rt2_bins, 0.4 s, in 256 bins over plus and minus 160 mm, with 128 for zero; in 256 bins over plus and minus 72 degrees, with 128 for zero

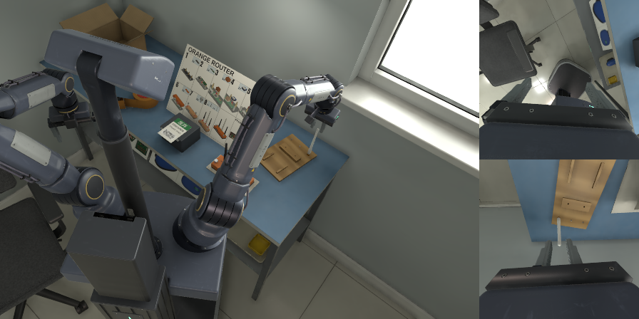R 487 -511 194, 18 -10 -98, 49 87 0, 28. L 280 299 213, 0 0 -100, 41 -91 0, 110. Base. Camera -443 -239 1119, 62 0 -79, 11 -99 8

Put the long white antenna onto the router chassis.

0 133 126 102 128 128 128 190 128 128 128 128 128 128 0 128 128 128
